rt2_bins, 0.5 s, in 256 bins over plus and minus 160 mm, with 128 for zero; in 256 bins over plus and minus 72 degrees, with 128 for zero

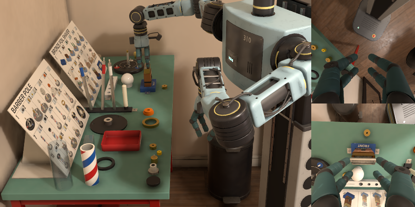R 173 -707 130, -4 2 -100, 40 91 0, 56, tips 18 -36 131, 19 36 131, -19 32 131, -19 -33 131. L 234 0 158, 0 0 -100, -44 90 0, 22, tips 19 19 131, 19 -20 131, -19 -19 131, -19 19 131. Base. Camera 822 1059 906, -32 -82 -47, -92 39 -5

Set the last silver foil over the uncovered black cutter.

0 126 129 123 128 128 127 160 128 128 128 128 128 128 128 128 128 128 128 128 128 128 128 128 128 128 204 128 128 128 128 128 128 128 128 128 128 128 128 128 128 128
